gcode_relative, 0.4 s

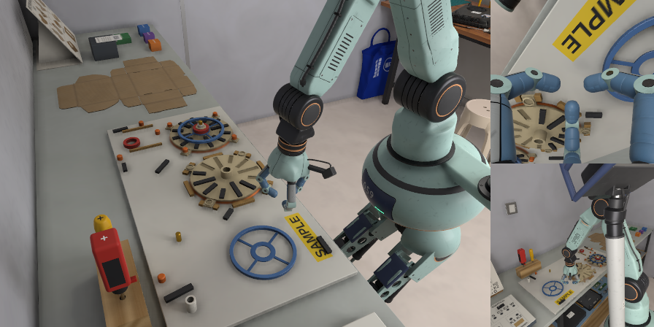R 346 42 69, 4 -5 -100, 95 31 3, 30, tips 0 -23 132, 20 11 132, -20 11 132. Base. Camera 644 650 678, -25 -76 -60, -95 32 0

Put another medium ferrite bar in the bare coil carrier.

G91 G1 X-33.8 Y83.8 Z-0.1 A1.5 B1.5 C-10.8 S30.1
